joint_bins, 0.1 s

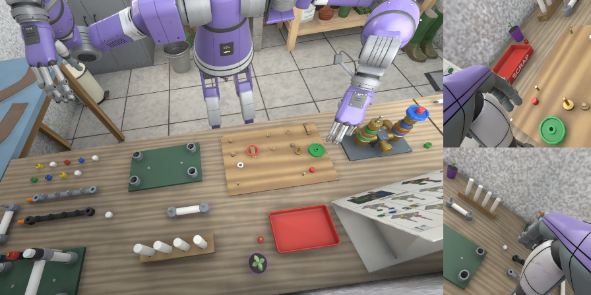R joints 4 69 77 124 91 -110 15, 295 -437 317, 0 0 -100, 100 0 0, 96, tips 15 -12 123, 21 106 124, 4 106 125, -13 107 122. L joints 93 81 -73 121 80 -51 8, 454 264 117, -1 0 -100, -83 55 1, 58, tips 15 -11 124, 24 -83 125, 6 -83 125, -10 -40 65. Torso joints 443. Base. Camera 792 -78 663, -53 -1 -85, 14 99 -9

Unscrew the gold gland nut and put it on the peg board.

128 128 128 128 128 128 128 255 128 128 128 128 128 128 128 128 128 128 128 128 129 125 133 111 159 113 77 154 128 128 128 128 128 128 128 128 128 128 128 128 128 128 128 128
